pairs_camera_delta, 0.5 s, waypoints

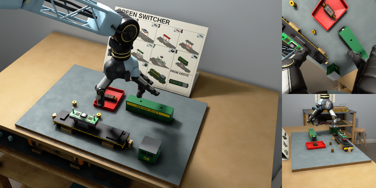R -71 12 1065, -5 75 66, 92 -21 31, 121, tips 0 -75 176, 30 125 157, 0 70 178, -30 124 158. Camera 857, 5 -75 -66

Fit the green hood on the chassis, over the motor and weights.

position x=+105 y=-2 z=+53 rotation rx=+2.4 ry=-32.3 rz=-28.7 grip=-1 thumb thumb_x=+0 thumb_y=+2 thumb_z=+0 index index_x=+0 index_y=+0 index_z=+1 middle middle_x=+0 middle_y=+1 middle_z=+0 ring ring_x=+0 ring_y=+1 ring_z=-1
